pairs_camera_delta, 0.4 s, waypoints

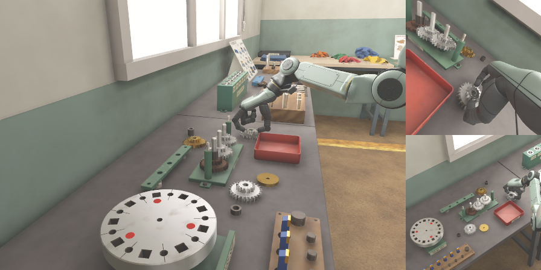R 177 -10 1055, -4 96 29, -99 -7 8, 27, tips 21 24 130, 23 87 131, 8 54 76, -14 52 68. Base. Camera 395, -1 -93 -37

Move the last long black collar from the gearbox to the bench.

position x=-5 y=-68 z=-35 grip=+3 thumb thumb_x=+0 thumb_y=-3 thumb_z=-1 index index_x=-1 index_y=+3 index_z=-1 middle middle_x=+0 middle_y=-1 middle_z=+12 ring ring_x=+0 ring_y=-3 ring_z=+11 | base forward=+0 left=+0 turn_left=+0.0
